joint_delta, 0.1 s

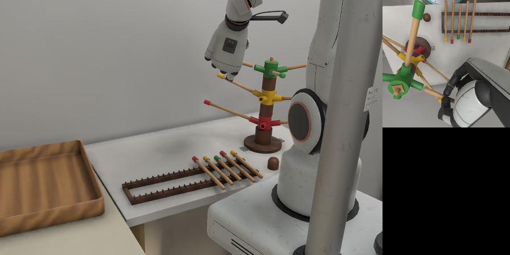R joints 21 -5 125 -17 32 -146, 559 -263 286, 64 -67 -38, -5 45 -89, 0, tips 25 54 154, 27 78 157, 9 64 89, -15 61 80, -32 60 73. Torso joints 539. Base. Camera -327 658 617, 70 -59 -40, -64 -77 2

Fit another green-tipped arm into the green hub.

R507499502520495488501t501508496i501492496m500500500r500500500l501500500 B500500500
